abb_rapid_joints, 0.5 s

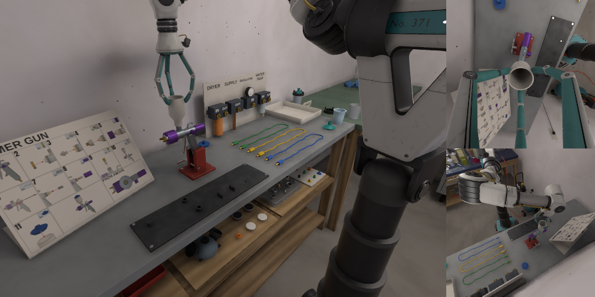R joints 25 121 -41 104 -65 73 84, 314 -554 313, 0 0 -100, 1 100 0, 52, tips 0 -32 199, 29 16 199, -28 16 199. Torso joints 500. Base. Camera 529 217 530, -40 -79 -46, -89 46 -2
MoveAbsJ [24.9,120.7,-40.7,104.4,-65.4,72.5,84.3], vmax, fine, tool0;
g_MoveTo 51.7;
Set_thumb [0.0,-31.7,198.8];
Set_index [28.6,16.4,199.3];
Set_middle [-27.6,16.4,199.3];
Set_torso [500.4];
Set_base [0.0,0.0,0.0];

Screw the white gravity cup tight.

MoveAbsJ [15.0,128.7,-41.0,105.4,-55.9,63.2,146.8], vmax, fine, tool0;
g_MoveTo 36.8;
Set_thumb [0.0,-15.1,194.7];
Set_index [6.3,4.6,192.7];
Set_middle [-7.3,4.2,192.9];
Set_base [0.0,0.1,0.0];
